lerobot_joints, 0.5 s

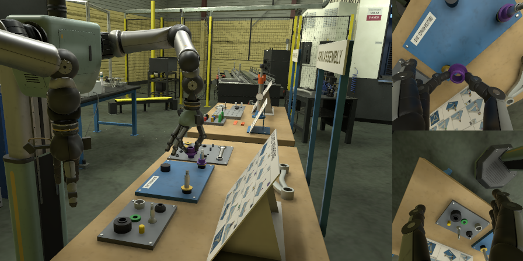R joints 116 74 -131 127 -73 -4 5, 374 -371 149, -1 0 -100, -71 71 1, 126, tips 0 -75 145, 23 74 147, 0 74 147, -23 74 147. L joints 100 14 -114 87 -70 11 28, 554 67 155, -1 1 -100, 70 71 1, 24, tips 0 21 144, 23 -83 143, 0 -21 147, -23 -79 145. Torso joints 854. Base. Camera 908 -986 499, -29 92 -24, 95 31 3
{"right_j1.pos": 116.4, "right_j2.pos": 74.1, "right_j3.pos": -131.5, "right_j4.pos": 127.5, "right_j5.pos": -73.2, "right_j6.pos": -3.7, "right_j7.pos": 5.2, "right_grip.pos": 100, "right_thumb_x.pos": 0.0, "right_thumb_y.pos": -75.3, "right_thumb_z.pos": 145.1, "right_index_x.pos": 23.0, "right_index_y.pos": 73.7, "right_index_z.pos": 146.7, "right_middle_x.pos": 0.0, "right_middle_y.pos": 73.7, "right_middle_z.pos": 146.7, "right_ring_x.pos": -23.0, "right_ring_y.pos": 73.7, "right_ring_z.pos": 146.7, "left_j1.pos": 100.3, "left_j2.pos": 14.3, "left_j3.pos": -114.2, "left_j4.pos": 87.0, "left_j5.pos": -69.7, "left_j6.pos": 11.0, "left_j7.pos": 28.0, "left_grip.pos": 19, "left_thumb_x.pos": 0.0, "left_thumb_y.pos": 21.0, "left_thumb_z.pos": 144.3, "left_index_x.pos": 23.0, "left_index_y.pos": -83.1, "left_index_z.pos": 143.2, "left_middle_x.pos": 0.0, "left_middle_y.pos": -21.0, "left_middle_z.pos": 146.7, "left_ring_x.pos": -23.0, "left_ring_y.pos": -79.3, "left_ring_z.pos": 144.8, "t1.pos": 853.9, "forward.pos": 0.0, "left.pos": 0.0, "turn_left.pos": 0.0}

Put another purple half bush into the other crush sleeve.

{"right_j1.pos": 116.4, "right_j2.pos": 74.0, "right_j3.pos": -131.4, "right_j4.pos": 127.6, "right_j5.pos": -73.2, "right_j6.pos": -3.7, "right_j7.pos": 5.5, "right_grip.pos": 100, "right_thumb_x.pos": 0.0, "right_thumb_y.pos": -75.3, "right_thumb_z.pos": 145.1, "right_index_x.pos": 23.0, "right_index_y.pos": 73.6, "right_index_z.pos": 146.8, "right_middle_x.pos": 0.0, "right_middle_y.pos": 73.6, "right_middle_z.pos": 146.8, "right_ring_x.pos": -23.0, "right_ring_y.pos": 73.6, "right_ring_z.pos": 146.8, "left_j1.pos": 99.5, "left_j2.pos": 1.5, "left_j3.pos": -114.2, "left_j4.pos": 72.9, "left_j5.pos": -70.2, "left_j6.pos": 15.6, "left_j7.pos": 26.8, "left_grip.pos": 8, "left_thumb_x.pos": 0.0, "left_thumb_y.pos": 6.6, "left_thumb_z.pos": 139.1, "left_index_x.pos": 23.0, "left_index_y.pos": -82.8, "left_index_z.pos": 143.4, "left_middle_x.pos": 0.0, "left_middle_y.pos": 3.9, "left_middle_z.pos": 136.4, "left_ring_x.pos": -23.0, "left_ring_y.pos": -79.2, "left_ring_z.pos": 144.8, "t1.pos": 853.8, "forward.pos": 0.0, "left.pos": 0.0, "turn_left.pos": 0.0}
